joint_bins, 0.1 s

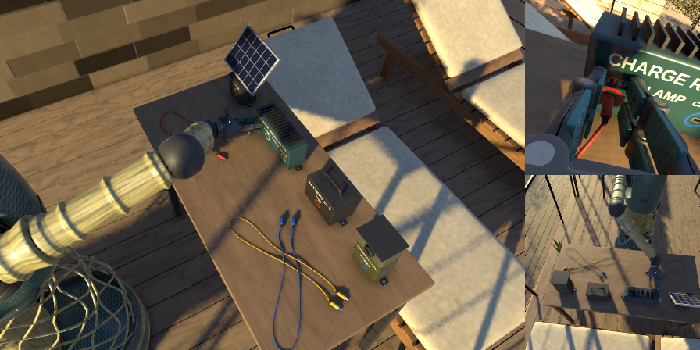R joints 105 3 43 87 25 61 129, 966 89 62, 94 -2 -34, -3 -100 0, 25. Torso joints 646. Base. Camera 411 -889 1277, 31 50 -81, 86 -51 1

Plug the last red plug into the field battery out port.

130 128 129 130 132 129 126 57 128 128 128 128
